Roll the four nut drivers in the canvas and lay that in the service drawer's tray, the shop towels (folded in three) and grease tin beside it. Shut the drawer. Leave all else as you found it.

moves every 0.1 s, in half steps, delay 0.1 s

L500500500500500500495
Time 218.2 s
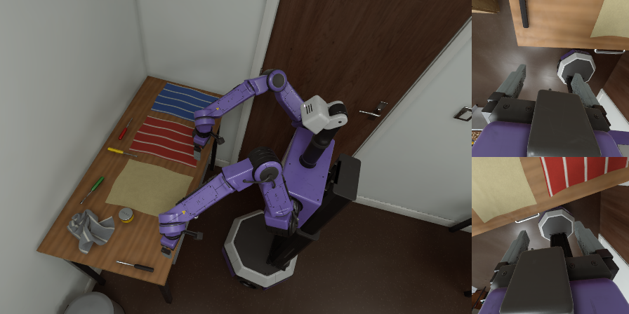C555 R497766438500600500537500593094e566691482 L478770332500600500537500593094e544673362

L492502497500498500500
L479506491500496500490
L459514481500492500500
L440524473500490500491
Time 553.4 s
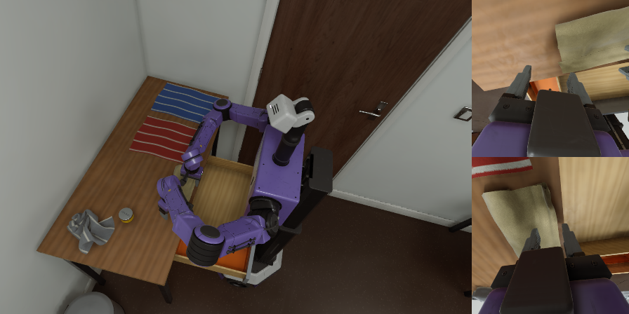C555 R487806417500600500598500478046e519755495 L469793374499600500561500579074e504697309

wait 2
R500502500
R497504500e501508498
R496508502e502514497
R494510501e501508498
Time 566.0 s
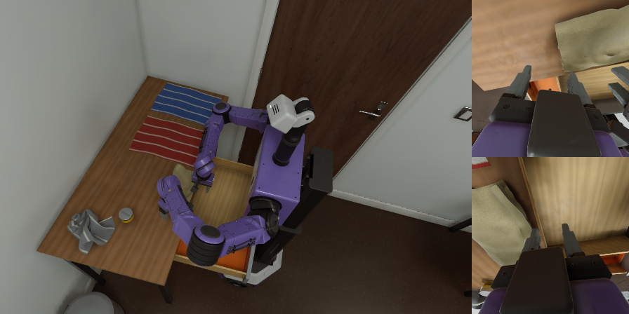C555 R501808410500600500598500478046e518758492 L469793374500600500561500579074e504697309

R521512496e506516499
R518512496e503508502
R519514495
R519512495
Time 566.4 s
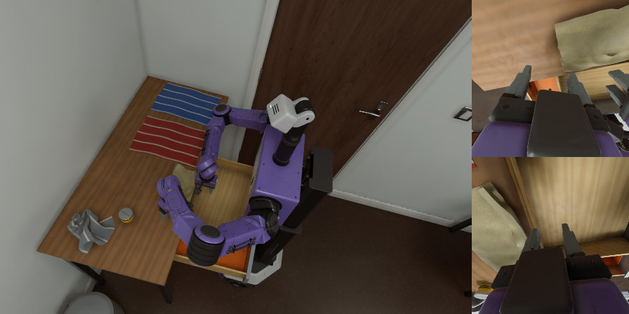C555 R504810409500600500598500478046e519761492 L469793374500600500561500579074e504697309

R522510494
R521506496
R518500496
R515494497
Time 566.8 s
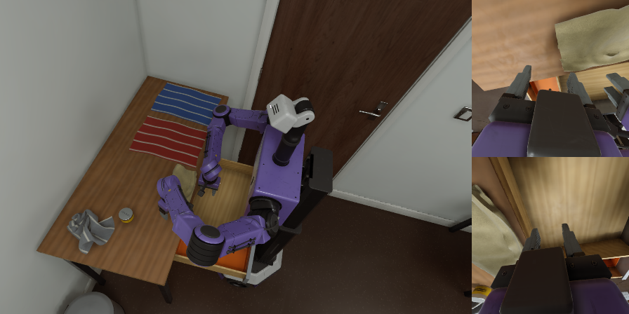C555 R508812408500600500598500478046e520762491 L469793374500600500561500579074e504697309

R512486497
R510482497
R507478498
R504482498
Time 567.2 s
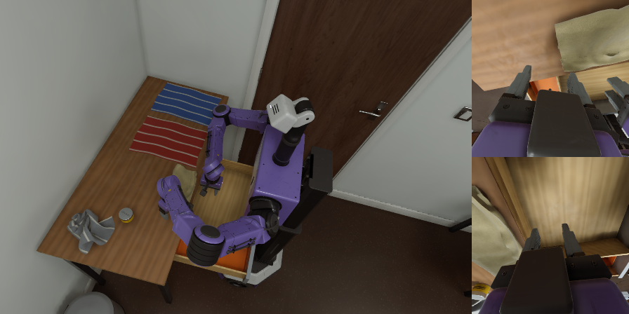C555 R510809408500600500598500478046e519761491 L469793374499600500561500579074e504697309

R503488500
R502494501
hold
hold
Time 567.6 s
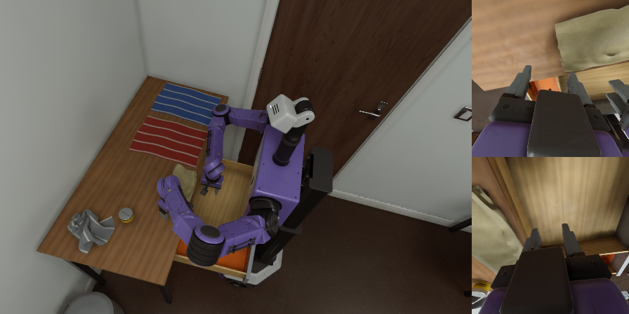C555 R511807408500600500598500478046e519760491 L469793374500600500561500579074e504697309

hold
R501494508 L499500507500496500500
R502488517 L499500517500490500500
R505478532 L500502536500482500500
R505472545 L501504551500476500500
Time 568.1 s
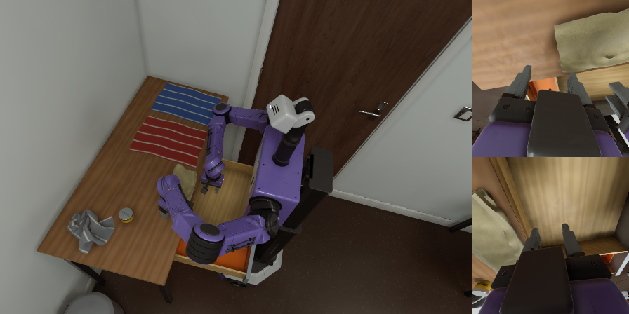C555 R511806410500600500598500478046e519760492 L469793375500600500558500581074e504697311

R505468555 L502506560500474500500
R503468558498502499500 L502506562500474500500
R500472558 L502508560500476500500e481496556
R497478556 L503510558501478498500
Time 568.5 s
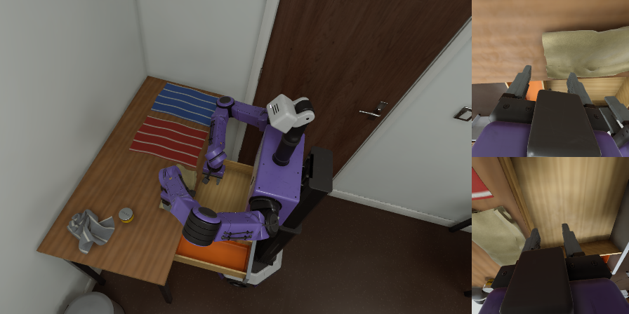C555 R512800419500600499597500478046e523756501 L469794386500600499544501590074e501694321

R494484556e534490547 L502512560502480501500
R491488557500500500506 L505512562502480501500
R487490559 L505514568502480501500
R483492560502500501511 L504518569500482500500
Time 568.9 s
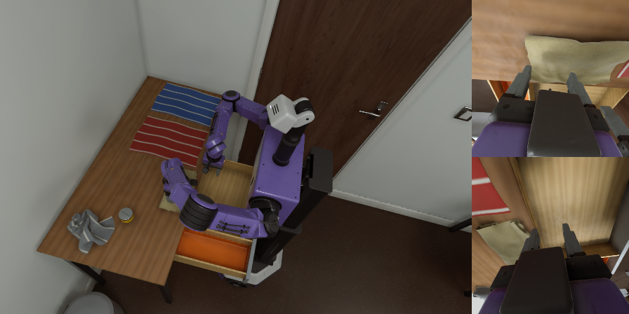C555 R510797430500600499597500477052e529754510 L469796397500600500532501595074e498694332

R477492558 L505522565500484500500
R472494559501500498508 L505524555500488500500
R467494558 L504524537503492500500e488518534
R467496555500500500503 L502524520e488518519
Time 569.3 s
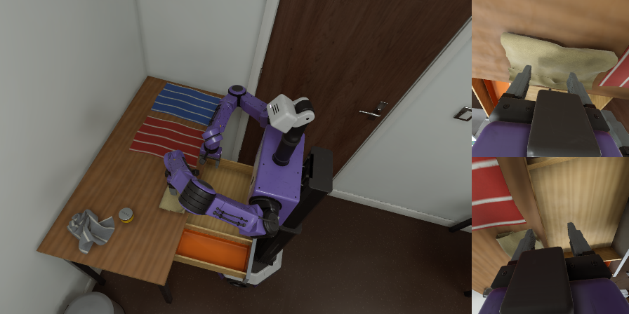C555 R506796441500600499597500477067e536751518 L470800408500600499523501597074e496695345

R471498543 L501520508502498501500e491514508
R479500530 L500516503e495508506
R489500517 Le498504503
hold
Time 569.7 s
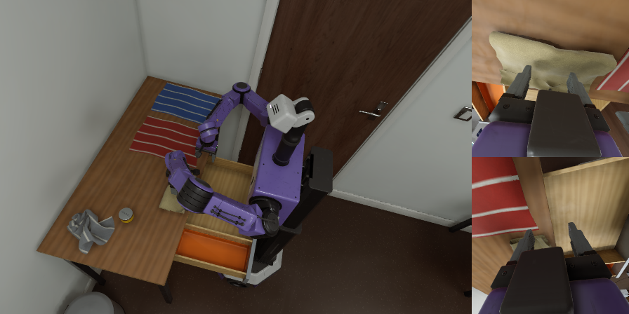C555 R501795448500600499597500477070e541749522 L471804410500600500521500598074e494698348

hold
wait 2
L500502500
L500504500
L500508500
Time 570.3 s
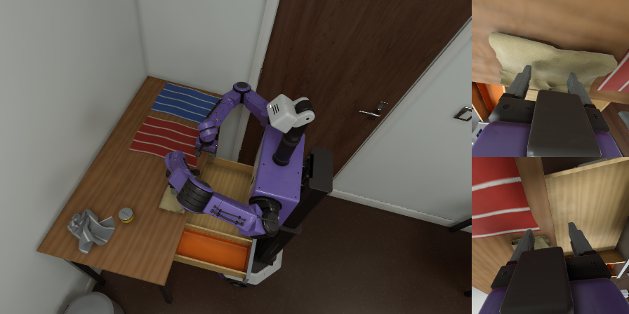C555 R501795449500600499597500477070e542749522 L471804410500600500522500598074e494698348

L501508498
L501510498
L501510498
L500512500
